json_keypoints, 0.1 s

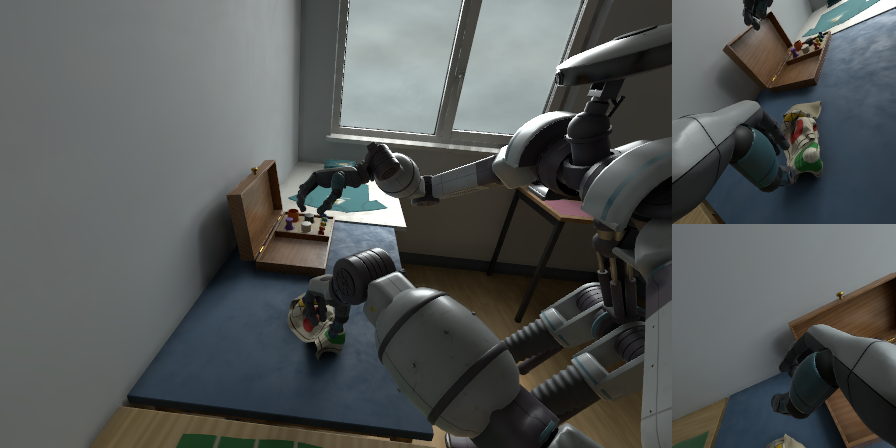R 732 -72 1055, 35 75 -56, 90 -43 0, 42, tips 21 27 153, 30 89 155, 6 89 155. L 653 182 874, 1 -2 -100, -66 75 -2, 30, tips 21 -33 153, 30 -84 155, 6 -83 155. Base. Camera 626 728 1401, 4 -90 -44, -99 -8 7
{"right": {"points": [689.8, -162.2, 1122.4, 703.8, -59.2, 1055.0, 759.9, -85.5, 1054.8], "thumb": [21.5, 26.6, 153.2], "index": [30.0, 88.8, 154.9], "middle": [6.1, 89.3, 154.8]}, "left": {"points": [651.0, 184.7, 994.2, 636.1, 201.5, 873.6, 669.1, 163.4, 874.8], "thumb": [21.4, -32.6, 153.0], "index": [29.6, -83.5, 154.9], "middle": [5.9, -83.3, 154.8]}, "base": [0.0, 0.0, 0.000]}

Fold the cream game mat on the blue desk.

{"right": {"points": [690.0, -162.3, 1122.3, 704.0, -59.3, 1054.9, 760.0, -85.6, 1054.7], "thumb": [21.6, 26.9, 153.2], "index": [29.2, 89.1, 154.8]}, "left": {"points": [651.0, 184.7, 974.7, 636.1, 201.4, 854.1, 669.0, 163.5, 855.3], "thumb": [21.5, -32.6, 153.4], "index": [29.6, -82.7, 154.6], "middle": [5.9, -83.4, 154.9]}}
